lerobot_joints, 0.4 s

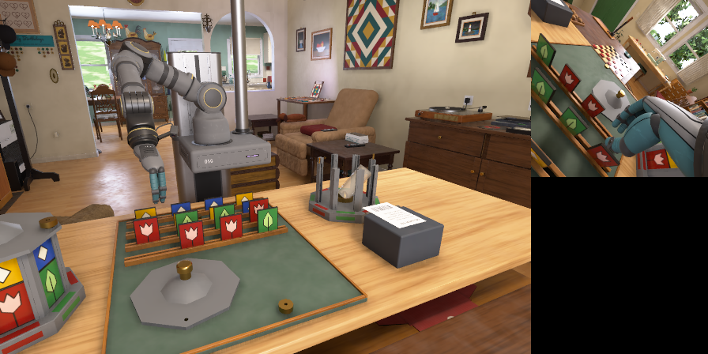R joints -91 -60 -110 104 -64 29 1, 492 -228 127, 0 -1 -100, 100 5 0, 18, tips 13 24 104, 17 54 105, 3 55 105. Torso joints 582. Base. Camera 1179 -257 381, -88 36 -32, 39 92 -2
{"j1.pos": -90.6, "j2.pos": -59.8, "j3.pos": -109.6, "j4.pos": 103.8, "j5.pos": -63.9, "j6.pos": 29.1, "j7.pos": 1.0, "grip.pos": 22, "thumb_x.pos": 12.6, "thumb_y.pos": 24.4, "thumb_z.pos": 104.3, "index_x.pos": 17.4, "index_y.pos": 54.4, "index_z.pos": 105.2, "middle_x.pos": 3.1, "middle_y.pos": 54.7, "middle_z.pos": 105.1, "t1.pos": 581.7, "forward.pos": 0.0, "left.pos": 0.0, "turn_left.pos": 0.0}

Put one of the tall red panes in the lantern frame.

{"j1.pos": -91.4, "j2.pos": -62.6, "j3.pos": -113.8, "j4.pos": 99.6, "j5.pos": -65.2, "j6.pos": 27.5, "j7.pos": 1.1, "grip.pos": 22, "thumb_x.pos": 12.7, "thumb_y.pos": 24.7, "thumb_z.pos": 104.4, "index_x.pos": 17.9, "index_y.pos": 54.1, "index_z.pos": 105.2, "middle_x.pos": 3.1, "middle_y.pos": 54.8, "middle_z.pos": 105.0, "t1.pos": 581.7, "forward.pos": 0.0, "left.pos": 0.0, "turn_left.pos": 0.0}
